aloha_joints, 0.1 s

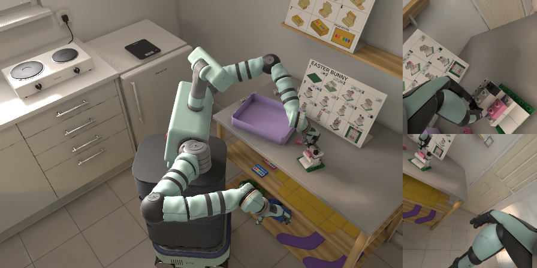R joints 106 134 -92 132 115 -59 27, 379 -420 212, 0 0 -100, 99 17 0, 81, tips 13 -10 103, 18 89 104, 3 90 105. L joints 117 38 -107 93 97 -84 135, 588 69 107, -3 0 -100, -90 -43 2, 7, tips 13 -25 105, 13 -51 106, 6 -38 52. Torso joints 177. Base. Camera 245 -1100 1298, -10 71 -70, 99 9 -5
[2.045, 0.662, -1.873, 1.622, 1.687, -1.474, 2.362, 0.09, 0.013, -0.025, 0.105, 0.013, -0.051, 0.106, 0.006, -0.038, 0.052, 1.842, 2.347, -1.611, 2.304, 2.001, -1.025, 0.463, 1.00, 0.013, -0.010, 0.103, 0.018, 0.089, 0.104, 0.003, 0.090, 0.105, 0.177, 0.000, 0.000, 0.000]

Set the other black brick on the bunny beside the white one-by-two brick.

[2.059, 0.667, -1.868, 1.626, 1.704, -1.483, 2.357, 0.14, 0.013, -0.022, 0.105, 0.013, -0.054, 0.106, 0.006, -0.037, 0.053, 1.843, 2.349, -1.610, 2.305, 2.002, -1.026, 0.462, 1.00, 0.013, -0.010, 0.103, 0.018, 0.089, 0.104, 0.003, 0.090, 0.105, 0.177, 0.000, 0.000, 0.000]
